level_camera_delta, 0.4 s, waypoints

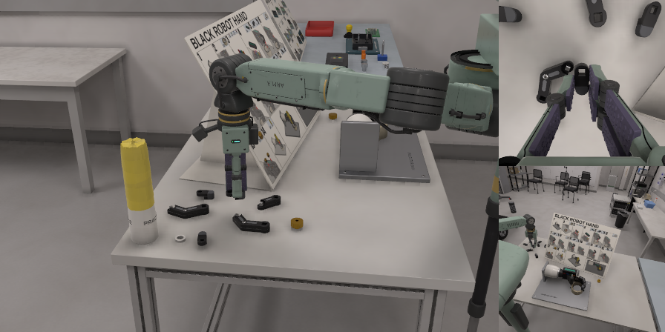R -40 538 1043, 0 100 0, -7 0 100, 17. Base. Camera 609, -1 43 90, 100 2 0

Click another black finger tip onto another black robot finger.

R501508493501415501483 B500500500
